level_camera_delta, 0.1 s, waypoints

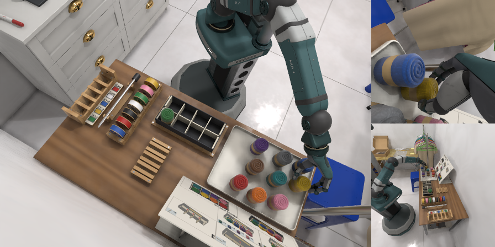R 451 765 112, -31 85 -43, 81 0 -58, 45, tips 15 18 124, 21 78 125, 4 78 125. Base. Camera 1632, 6 92 38, 100 -7 0

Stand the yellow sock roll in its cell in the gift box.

R500487501500500500484t501513498i500490499m500494499 B500500499
